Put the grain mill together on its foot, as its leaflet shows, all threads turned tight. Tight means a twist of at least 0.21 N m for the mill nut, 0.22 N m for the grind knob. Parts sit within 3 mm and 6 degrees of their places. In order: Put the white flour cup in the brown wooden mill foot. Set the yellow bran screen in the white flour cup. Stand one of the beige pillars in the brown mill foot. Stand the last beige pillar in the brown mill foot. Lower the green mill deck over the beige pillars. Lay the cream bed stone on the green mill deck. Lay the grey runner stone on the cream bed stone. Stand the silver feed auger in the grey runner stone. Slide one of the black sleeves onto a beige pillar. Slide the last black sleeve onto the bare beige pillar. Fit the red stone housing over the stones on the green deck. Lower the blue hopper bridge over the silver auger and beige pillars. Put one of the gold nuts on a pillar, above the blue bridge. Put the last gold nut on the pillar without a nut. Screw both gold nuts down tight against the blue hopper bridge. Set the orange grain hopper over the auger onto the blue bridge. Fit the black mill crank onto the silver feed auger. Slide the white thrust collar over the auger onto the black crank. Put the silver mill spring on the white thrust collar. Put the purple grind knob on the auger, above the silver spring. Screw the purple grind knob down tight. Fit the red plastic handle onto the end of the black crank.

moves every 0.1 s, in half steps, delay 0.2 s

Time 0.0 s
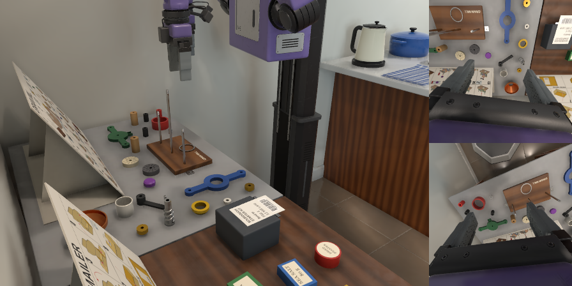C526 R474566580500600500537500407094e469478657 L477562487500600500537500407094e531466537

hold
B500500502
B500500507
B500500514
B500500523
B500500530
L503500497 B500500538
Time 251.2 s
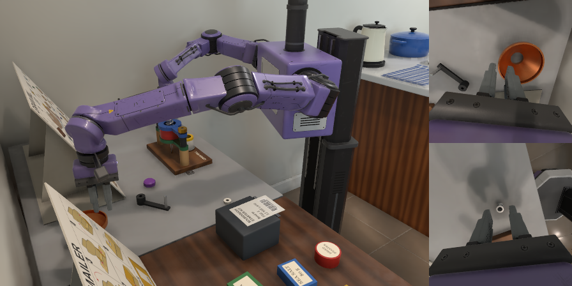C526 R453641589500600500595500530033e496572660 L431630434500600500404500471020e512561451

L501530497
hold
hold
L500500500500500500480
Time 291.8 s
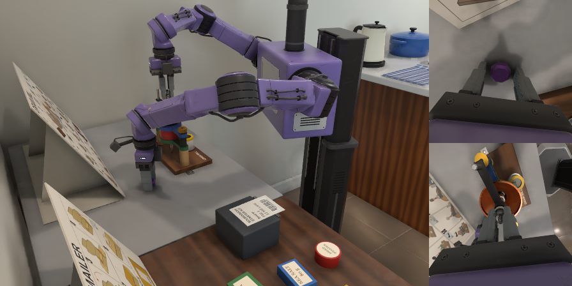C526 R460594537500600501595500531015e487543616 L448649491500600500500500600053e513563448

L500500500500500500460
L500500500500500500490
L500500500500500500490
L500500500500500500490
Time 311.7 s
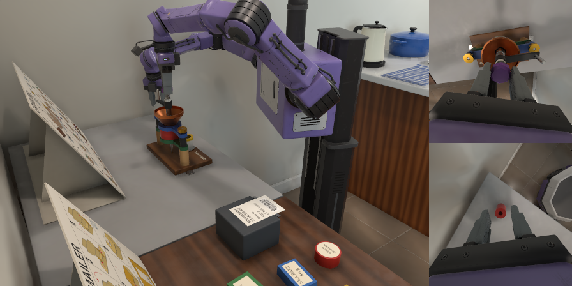C526 R436635631504599517598500478040e504568667 L461589537500600500487500599037e520528477

L500500500498636501500e467552475
L500500500498636501500
L500500500498636501500
L500500500500620500500
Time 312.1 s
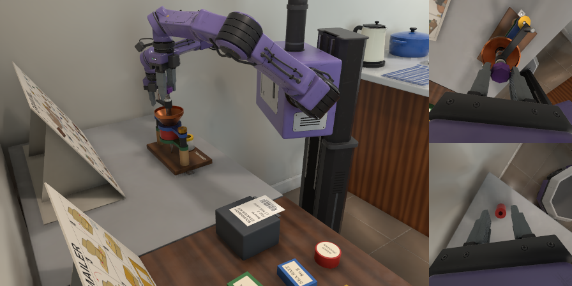C526 R436635631504599517598500478040e504568667 L461590537500600500561500580037e515536472

L500500500500580500500
hold
L500500500500512500500
hold
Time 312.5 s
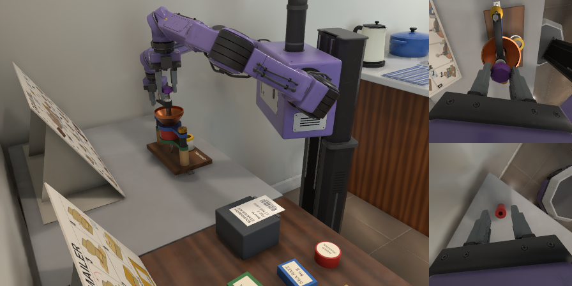C526 R436635631504599517598500478040e504568667 L461590537500600500597500522037e510543469

hold
L501500502500500500512
hold
L500500500500496500500
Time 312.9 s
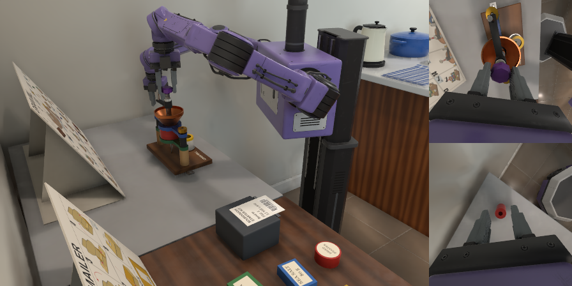C526 R436635631504599517598500478040e504568667 L460590537500600500599500517037e510544469

L500498500500464500500
L502498499500422500500e514474507
L502498499500386500500
L502500499500370500500
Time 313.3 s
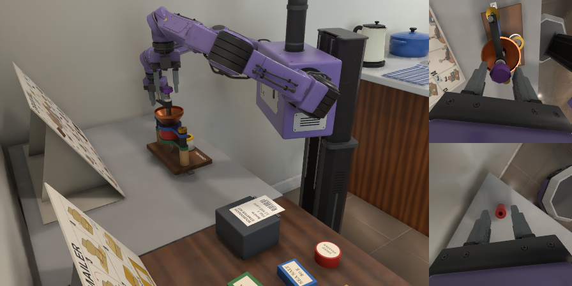C526 R436635631504599517598500478040e504568667 L460590537500600500598500521049e510543470

L500500500500364500500
L500500500500364500500
L500498500501364502500e531454526
L500498500501364502500
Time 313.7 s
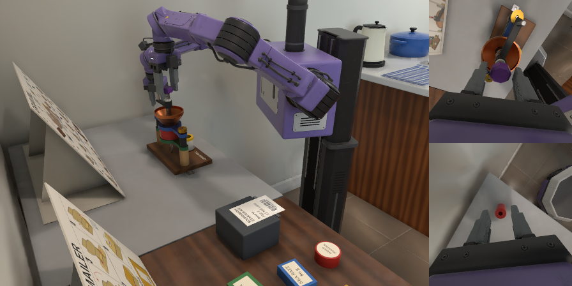C526 R436635631504599517598500478040e504568667 L461590537500600500562500578049e514536472

L500498500501364502500
L500500500502364499500
L500500500502364499500
L500500500500364500500
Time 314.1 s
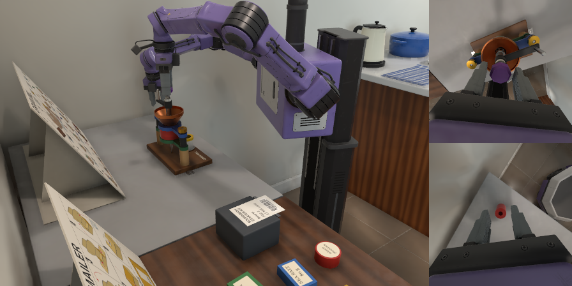C526 R436635631504599517598500478040e504568667 L461590537500600500489500599049e520529477

L500498500500364500500
L500498500500364500500
L500498500500364500500
L500500500500366500460
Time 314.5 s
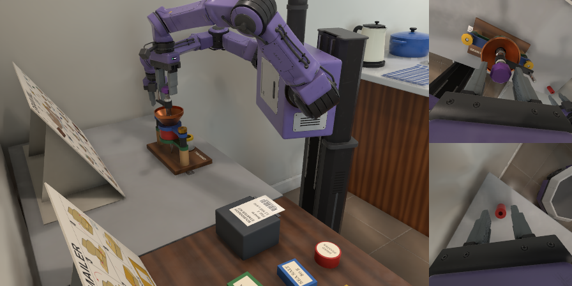C526 R436635631504599517598500478040e504568667 L461590537500600500422500562049e525522485

L500500500500398500460
L500500500500442500461
L502500499500478500500
L502500499500498500500
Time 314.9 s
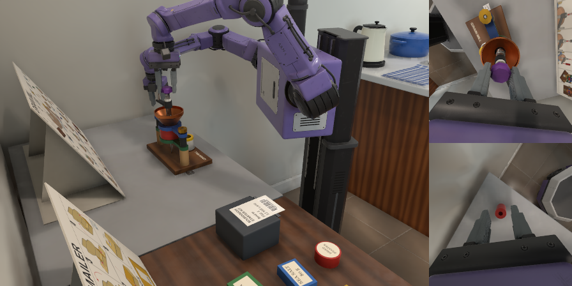C526 R436635631504599517598500478040e504568667 L460589537500600500400500492037e531518494

L502500499500536500500
L502500499500578500500
L502500499500616500500
L502500499500632500500
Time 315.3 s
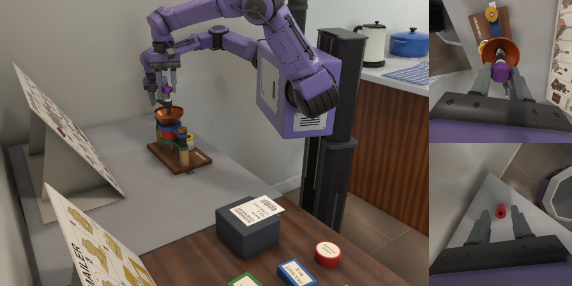C526 R436635631504599517598500478040e504568667 L460589537500600500401500486036e531518494

L502500499500638500500e464530442
L502500499500638500500
L502500499500638500500
L500500500500636500500
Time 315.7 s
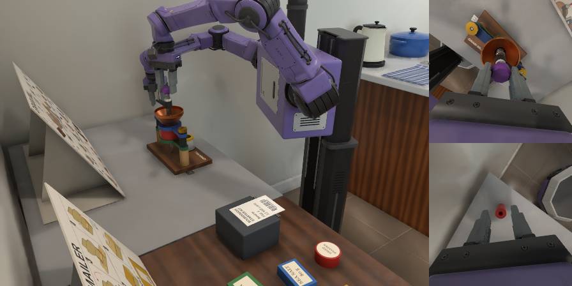C526 R436635631504599517598500478040e504568667 L460590537500600499415500552036e526521486

L500500500500636500500
L500500500500636500500
L500500500500636500500e464548463
L500500500498636501500
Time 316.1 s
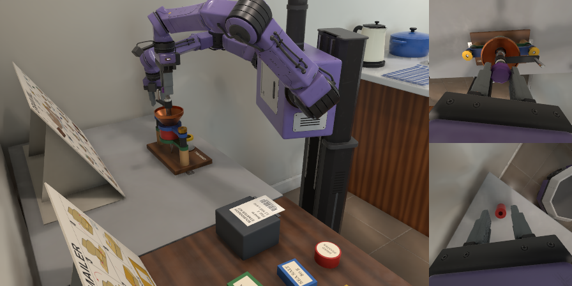C526 R436635631504599517598500478040e504568667 L461590537500600500477500597036e521527478

L500500500498636501500
L500500500498636501500
L500500500498636501500e469552479
L500500500498634501500
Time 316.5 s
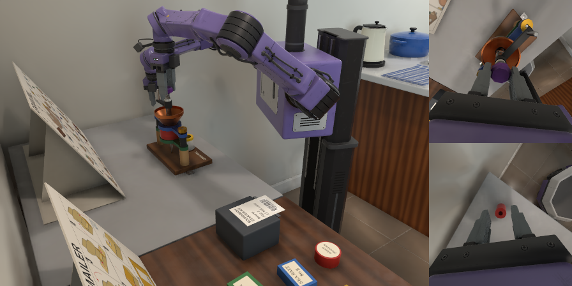C526 R436635631504599517598500478040e504568667 L461590537500600500552500585036e515535473

L500500500500602500500
L500500500500558500500
hold
hold
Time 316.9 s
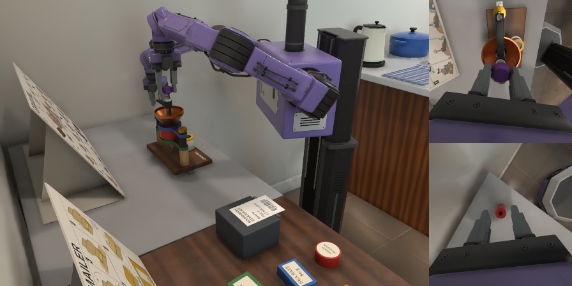C526 R436635631504599517598500478040e504568667 L460590537500600500596500527036e511543469

hold
L500500500500500500513
hold
L500500500500498500500
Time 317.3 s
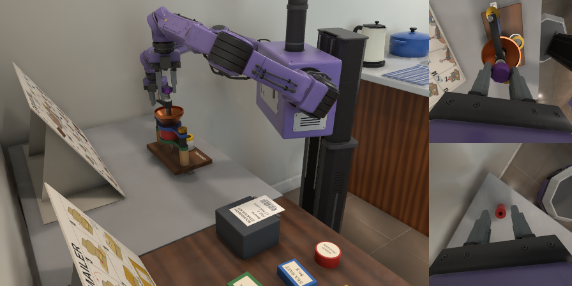C526 R436635631504599517598500478040e504568667 L460590537500600500598500518036e510544469

L503500501500466500500
L503500501500422500500
L503500501500386500500e523458514
L500500500500368500500
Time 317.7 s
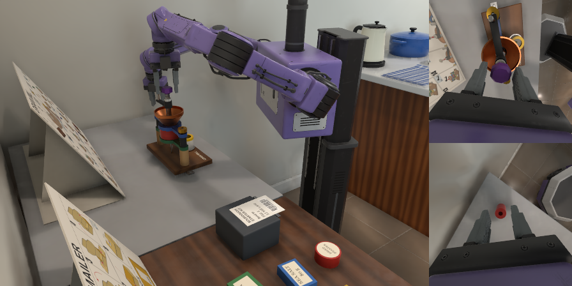C526 R436635631504599517598500478040e504568667 L460590537500600500598500521049e510544469

L500498500502364499500
L499498498502364499500
L500498500501364502500
L500498500501364502500e531456530
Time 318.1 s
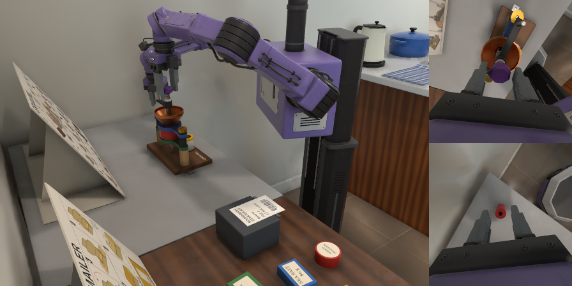C526 R436635631504599517598500478040e504568667 L461590537500600499562500579049e514536472

L500500500500364500500
L500500500500364500500
L500500500500364500500
L500498500500364500500
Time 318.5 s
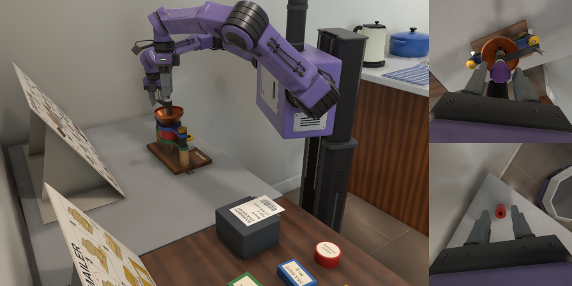C526 R436635631504599517598500478040e504568667 L461590537500600500488500599049e520528477

L500498500500364500500
L500498500500364500500
L500500500501364502500
L500500500501366502460
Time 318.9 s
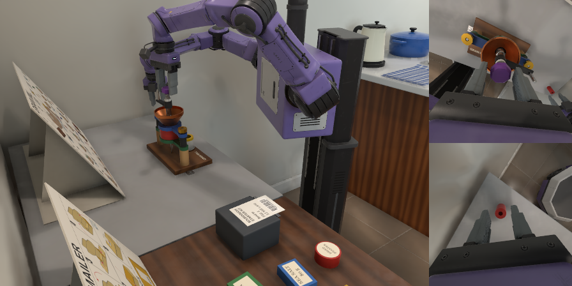C526 R436635631504599517598500478040e504568667 L461590537500600499422500562049e525522485

L502500499501398502460
L501498497500442500462
hold
L502500499500498500500
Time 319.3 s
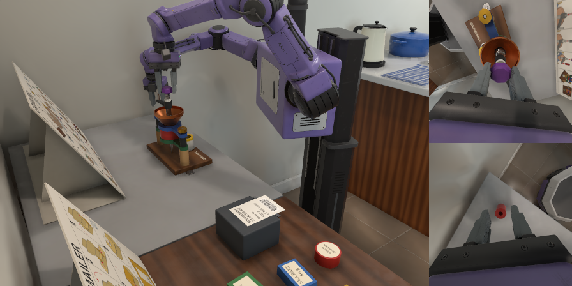C526 R436635631504599517598500478040e504568667 L460590537499600500400499492037e531518494

L502500499500534500500
L502500499500578500500
L502500499500616500500
L502500499499634498500e463528440
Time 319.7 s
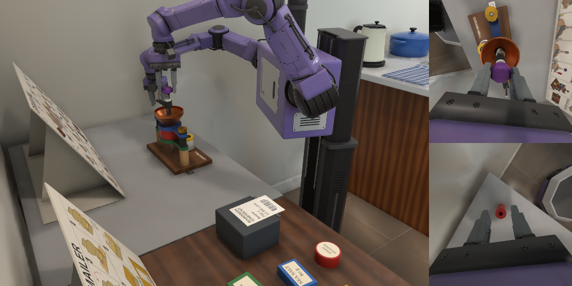C526 R436635631504599517598500478040e504568667 L460590537500600500401499485037e531518494

L502500499499638498500
L502500499499638498500
L501500497499636498500
L499500498500636500500
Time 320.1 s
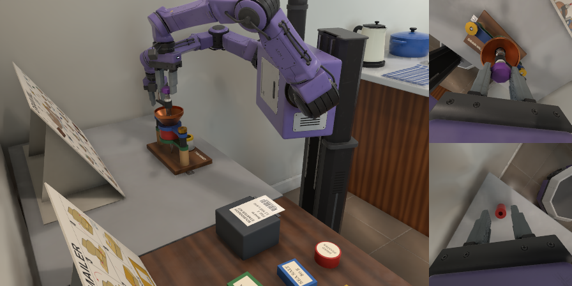C526 R436635631504599517598500478040e504568667 L461590537499600499415500552037e526522486

L500500500500636500500
L500500500500636500500
L500500500500636500500
L500500500498636501500e466550467
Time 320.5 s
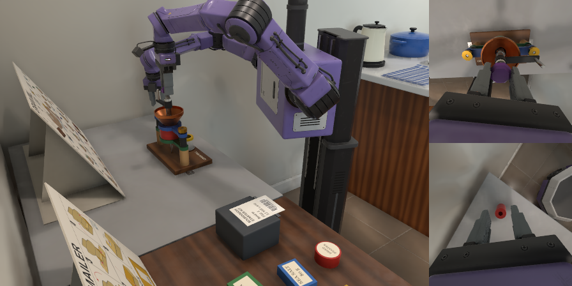C526 R436635631504599517598500478040e504568667 L461590537500600500477500597037e520528478

L500500500498636501500
L500500500498638501500
L500500500500638500500
L500500500500634500500
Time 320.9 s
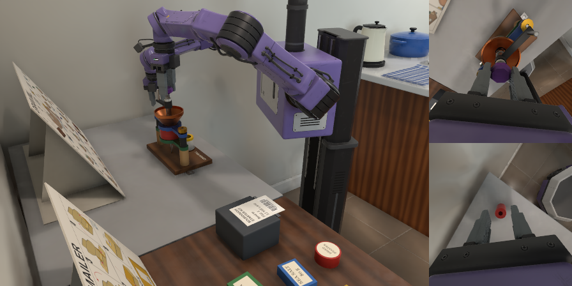C526 R436635631504599517598500478040e504568667 L461590537500600500552500585037e515535472

L500500500500600500500
L501500502500558500500
hold
hold
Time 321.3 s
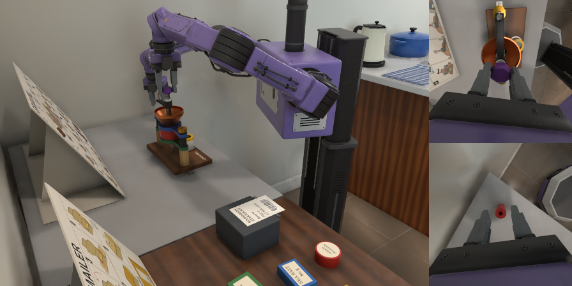C526 R436635631504599517598500478040e504568667 L461590537500600500596500527037e511543469

hold
L501500502500500500512
hold
hold
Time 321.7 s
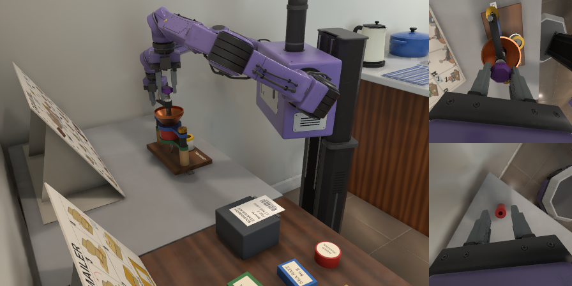C526 R436635631504599517598500478040e504568667 L461590537500600500598500517037e510544469

hold
L499500498500498500500
L499500498500464500500e503492503
L500500500500422500500
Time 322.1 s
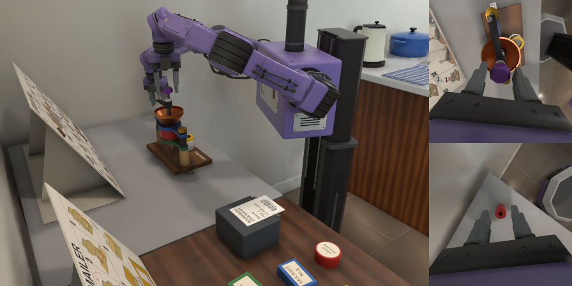C526 R436635631504599517598500478040e504568667 L461590537500600500598500517049e510544469

L503498501500386500500
L502498499500370500500
L502498499500364500500
L499500498500364500500e530454524
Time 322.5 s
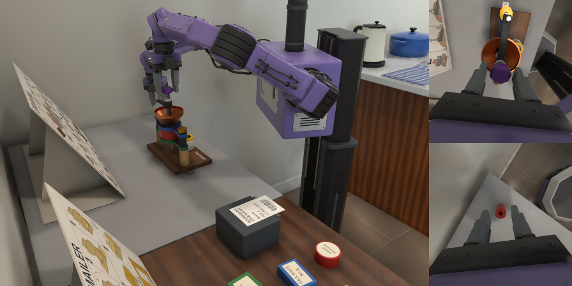C526 R436635631504599517598500478040e504568667 L461590537500600500582500557049e512541470

L500500500501362502500
L500500500503364501500
L500498500501364502500
L500498500502364499500
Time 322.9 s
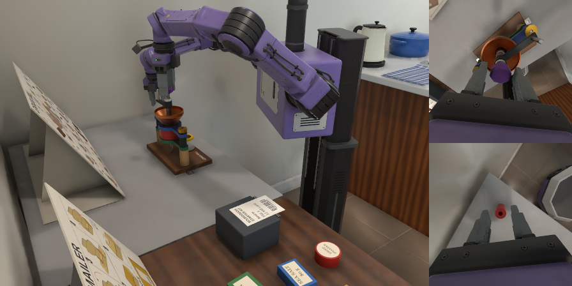C526 R436635631504599517598500478040e504568667 L461590537500600499518501598049e517532475

L500498500500364500500
L500500500500364500500e532466543
L500500500500364500500
L500500500500364500500
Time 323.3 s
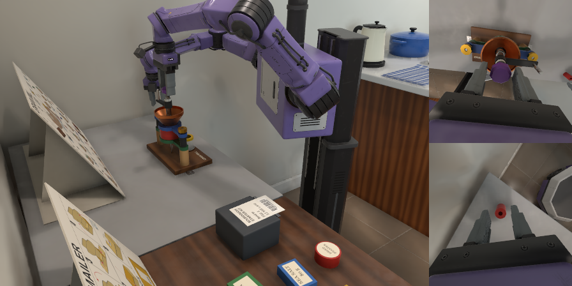C526 R436635631504599517598500478040e504568667 L461590537500600500443500582049e523525481

L500500500500364500500
L500498500500366500460
L500498500500398500460
L502498499500442500490
